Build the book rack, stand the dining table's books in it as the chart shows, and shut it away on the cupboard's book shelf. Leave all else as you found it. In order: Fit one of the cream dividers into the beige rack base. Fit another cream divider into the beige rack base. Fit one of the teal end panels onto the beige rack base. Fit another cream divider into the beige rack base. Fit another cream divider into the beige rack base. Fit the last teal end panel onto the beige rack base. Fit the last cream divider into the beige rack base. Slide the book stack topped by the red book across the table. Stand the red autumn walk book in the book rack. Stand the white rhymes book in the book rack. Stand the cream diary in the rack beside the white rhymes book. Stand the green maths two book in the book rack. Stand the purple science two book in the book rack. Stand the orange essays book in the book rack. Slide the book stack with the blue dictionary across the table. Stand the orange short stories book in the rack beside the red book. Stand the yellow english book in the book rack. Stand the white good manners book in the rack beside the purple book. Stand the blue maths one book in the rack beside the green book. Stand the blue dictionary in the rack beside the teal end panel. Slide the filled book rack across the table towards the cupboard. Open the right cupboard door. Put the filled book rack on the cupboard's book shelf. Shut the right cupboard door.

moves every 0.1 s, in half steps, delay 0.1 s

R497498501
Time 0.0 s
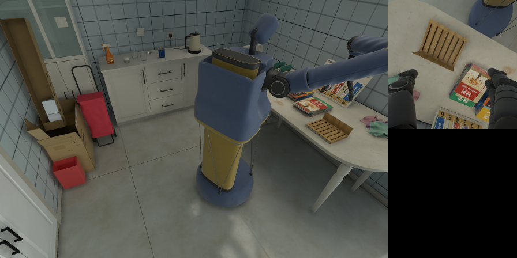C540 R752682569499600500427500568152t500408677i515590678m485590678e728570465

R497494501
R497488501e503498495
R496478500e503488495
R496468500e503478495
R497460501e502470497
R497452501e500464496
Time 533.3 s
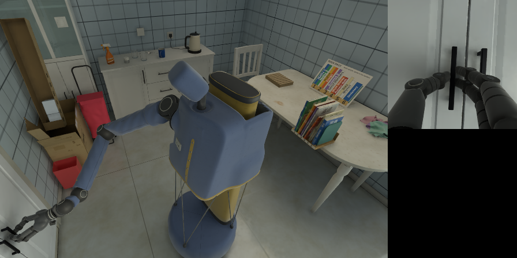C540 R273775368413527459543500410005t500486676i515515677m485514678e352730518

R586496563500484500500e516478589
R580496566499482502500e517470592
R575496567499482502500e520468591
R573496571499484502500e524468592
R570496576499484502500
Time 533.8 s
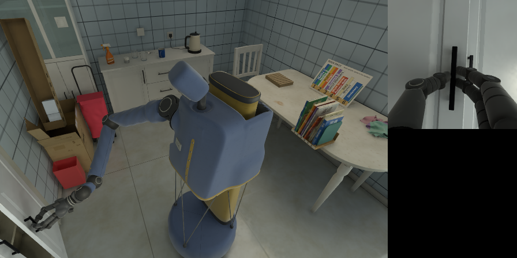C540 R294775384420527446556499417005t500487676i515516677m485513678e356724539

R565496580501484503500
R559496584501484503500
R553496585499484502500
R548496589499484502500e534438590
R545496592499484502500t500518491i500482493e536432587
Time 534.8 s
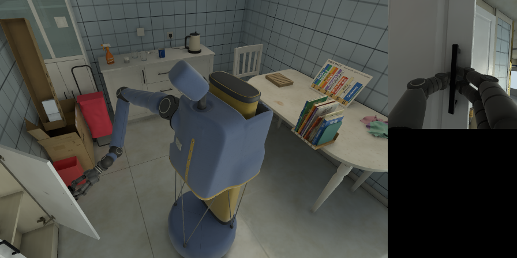C540 R319775427437526427576500435000t500492674i515510676m485503673e374696584

R518498598503484499500
R515498600502484501500
R510498600502484501500
R505498601503482499500
R500498598503482499500
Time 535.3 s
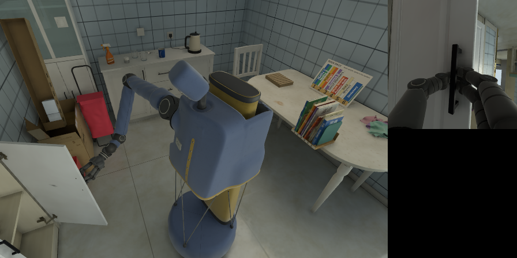C540 R323775452448526418584500446000t500493674i515509676m485503673e385676599

R494498600500484500500
R490498600500484500500t500516492i500488494m500496500
R484498601503484499500
R479498598503484499500
R474498595502486501500t500518491i500487494
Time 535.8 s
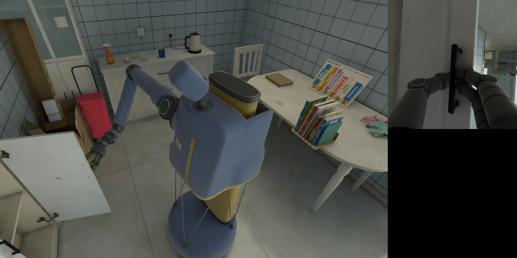C540 R319775480463526411592499462000t500492675i515508676m485502675e393662606

R471498592502488501500
R473498581504490500500e511496509
R474498570504490500500t500520489i500485493m500497499e507502504
R474498566503492499500
R475498564503494499500t500516492i500489494m500498499
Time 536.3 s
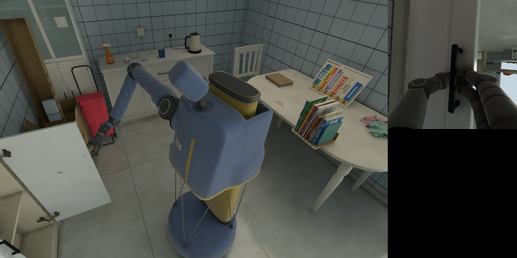C540 R312775499474526407596500473000t500491676i515508676m485502675e396659607

R486498541t500506497i500496498m500500499
R499498518503502502500t500500499i500501500m500501500
Rt500499499i500502500m500503500
Rt500498499i500504499m500505500
Rt500498499i500505499m500506499
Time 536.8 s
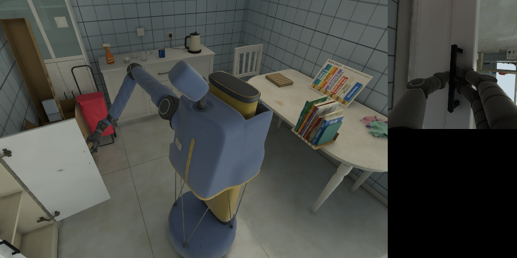C540 R307775507479526406598500478000t500487677i515510677m485502676e395660607

Rt500489499i500515500m500515500
Rt500480499i500520500m500525500
Rt500477500i500529500m500536500
Rt500486500i500516500m500533499
Rt500495501i500504501m500516501
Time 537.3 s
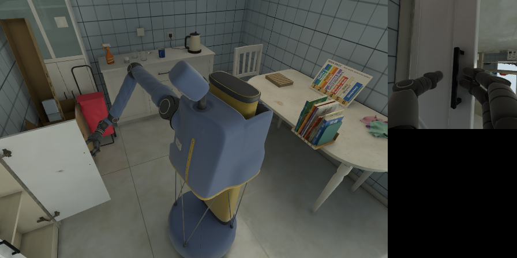C540 R308775508478527406597500477039t500468676i515532677m485527676e396659607

Rm500503502
Rm500493502
Ri500498500m500493501
Rm500495500
Rm500497500
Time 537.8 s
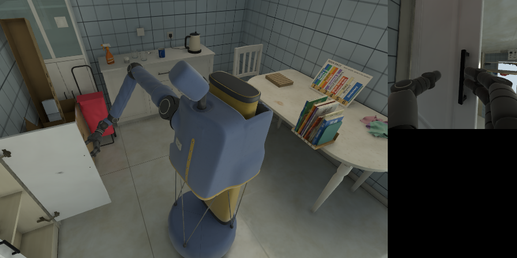C540 R308775508477527406597500477052t500463677i515536678m485538678e396659607

R503494504
R508490523
R513484542
R514482552
R513484546
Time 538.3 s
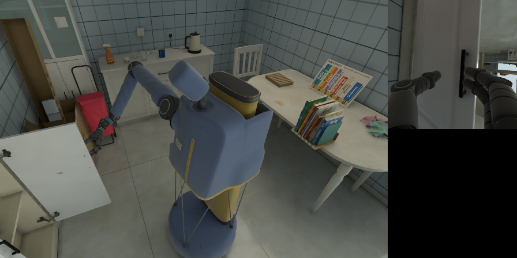C540 R309773513477527406597500476050t500463677i515536678m485536678e397657608

R510488531
R506492515
hold
R502496501
hold
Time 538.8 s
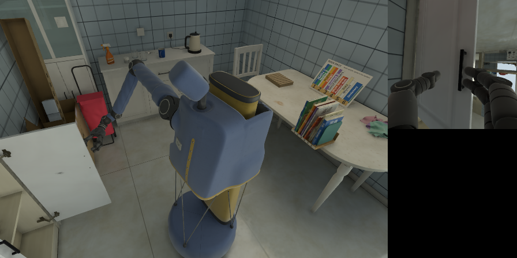C540 R311772519477527406597500477050t500463677i515536678m485536678e399654609

hold
R547492494
R591488489
R611484482500502500500
R605484472
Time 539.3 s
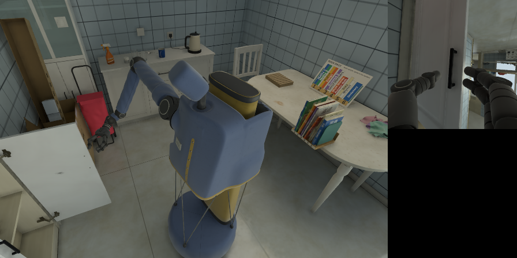C540 R322770518477527407597500476050t500463677i515536678m485535678e402649610

R596486451504502497500e523468508
R585488431506502497500
R572484417508502498500
R565486408511502497500
R559486407511504497500
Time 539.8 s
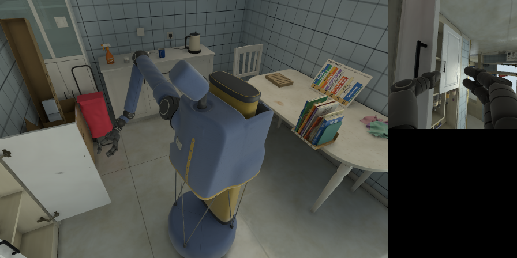C540 R345767502474532409596500473050t500463677i515536678m485535678e407639612

R559488404509504496500
R559488404509502496500
R558486406509502496500
R556486412509504496500
R549488422508504498500
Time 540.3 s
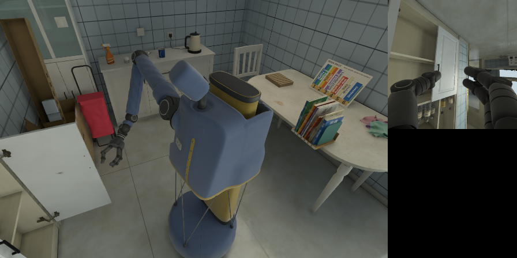C540 R360765478472540413595499469050t500463677i515536678m485535678e406638611

R535492446
R518494471503500499500
hold
R503496499
hold
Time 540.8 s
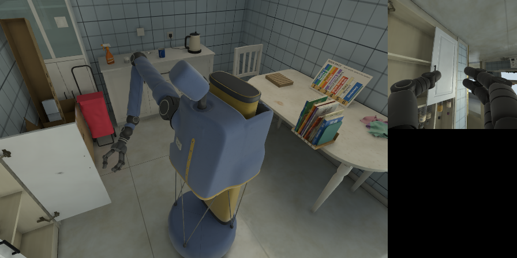C540 R366764468471544415595500467050t500463677i515536678m485535678e404641610

hold
R521498459499494502500t500496500i500504500m500504500
R542496418497488501500t500488500i500512500m500513500
R553496399497484501500t500480500i500520500m500520500
R552494400497484501500t500475500i500525500m500525500
R553494399497484501500t500473500i500527500m500526500
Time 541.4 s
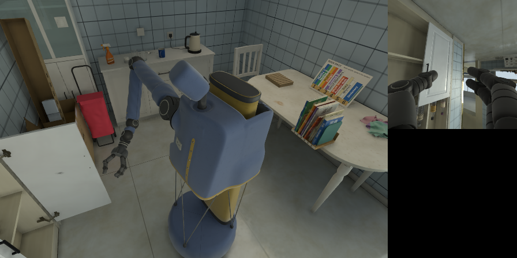C540 R372764455477542412597500474073t500451677i515547678m485547678e399650609

R552494400497486501500t500474500i500522500m500522500
R551494402496486503500t500474499i500521500m500521500
R552494400495484502500t500485500i500519499m500520499
R552494400496484500500t500492499m500513499
R552494400497484501500t500497500
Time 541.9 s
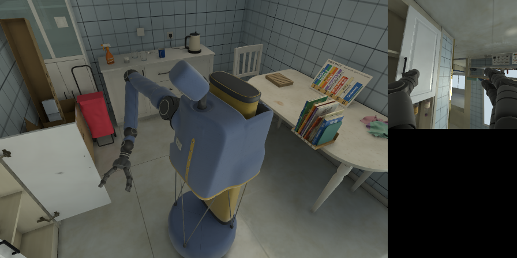C540 R386763429488539409599500487152t500411677i515585679m485585679e387673601

R552494403497486501500e452584443
R551494402497486501500
R552494400497484501500
R552496400497484501500
R551496402497486501500
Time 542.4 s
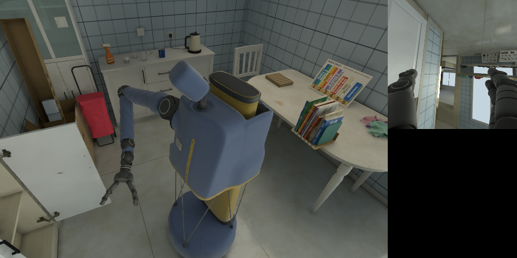C540 R400762403501536407600501501152t500408677i515591678m485591678e375697585

R551494402496486503500
R553494401496484503500e459570406
R552494400497484501500e458562399
R552494400497486501500e462560396
R551494402497486501500
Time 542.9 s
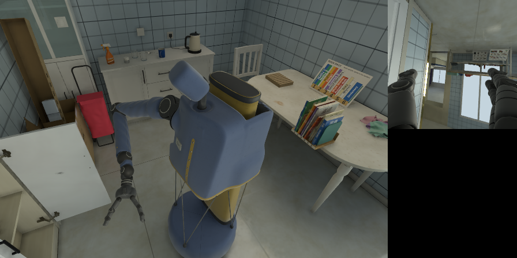C540 R414761378513533407599502515152t500408677i515591678m485591678e364718560

R551494402497486501500
R552494400497484501500
R552496400497484501500e478540384
R551494402496486503500e480532385
R552494400496486503500
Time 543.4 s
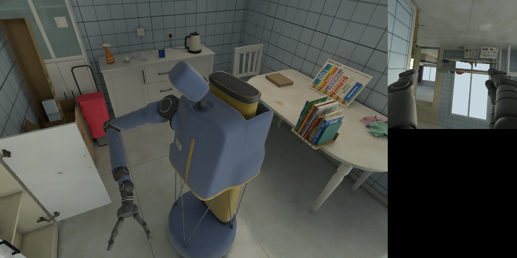C540 R427760352525530408596503528152t500408677i515591678m485591678e357732530

R552496403497486501500
R551496402497486501500
R551494402497486501500e495516382
R552494400496486503500
R552496400496484503500
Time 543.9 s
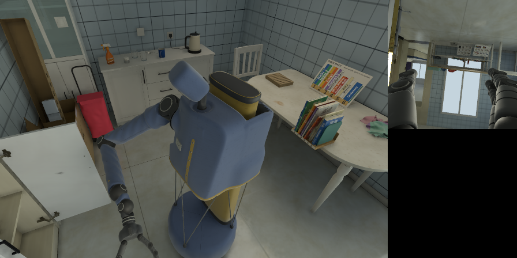C540 R441759326537527411592505540152t500408677i515591678m485591678e356740498

R551496402499484502500
R551494402499486502500e510498384
R551494402496486503500e514496386
R548494407496488503500e518496395
R531496442497492501500
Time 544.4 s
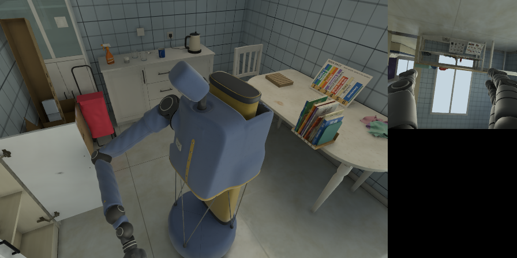C540 R453759302548526416586507551152t500408677i515591678m485591678e358741467

R512496479
hold
hold
hold
hold
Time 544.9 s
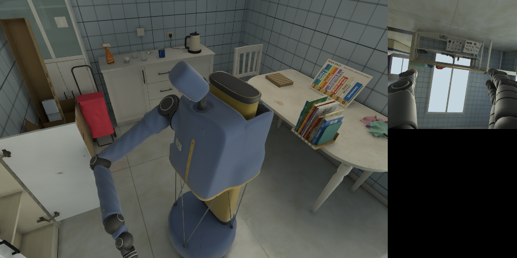C540 R459758293552524418583509555152t500408677i515591678m485591678e360741458

R503500499
R501500498
R500500500
hold
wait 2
Re508512502
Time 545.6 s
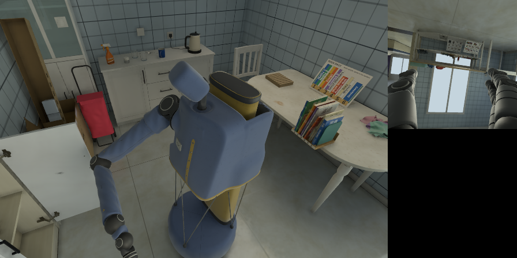C540 R458759293552524418583509555152t500408677i515591678m485591678e360741459

R503500499e523536508
Re536552513
Re543558513
Re546558512
Re547558510
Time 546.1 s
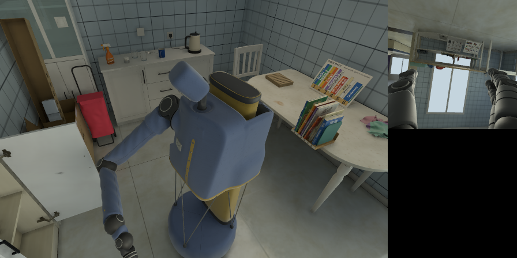C540 R458759292552524418583509555152t500408677i515591678m485591678e367750461

R503498499e549554507
Re552554506
Re554552505
Re555550504
Re557548500
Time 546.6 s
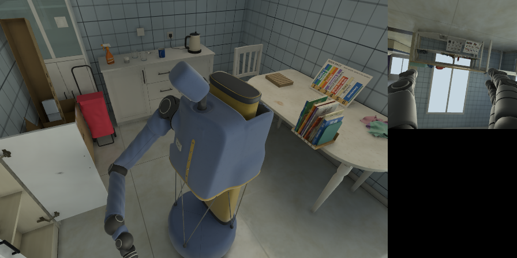C540 R458759292552524418583509555152t500408677i515591678m485591678e380765463

Re558548498
Re562546496
Re563544494
R503500499502500501500e564540492
Re566538489
